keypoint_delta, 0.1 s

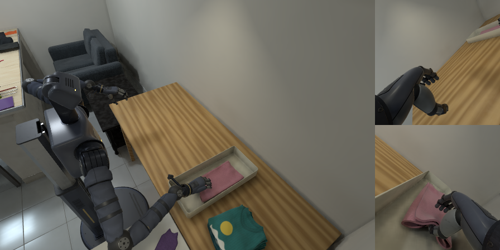R 82 1049 586, 36 91 23, 76 -43 49, 47, tips 15 16 124, 21 78 125, 4 78 125, -12 79 122, -28 81 109. L -470 873 1151, 42 91 6, -90 42 -12, 68, tips 15 -6 124, 21 -88 125, 4 -88 125, -12 -88 122, -27 -87 110. Base. Camera 1896, 0 69 72, 100 0 0

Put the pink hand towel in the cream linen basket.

R494499496503498502497502498t500500500i500500500m500500500r500500500l500500500 L500500500500500501500500500t500500500i500499500m500499500r500501500l499497499 B500500500
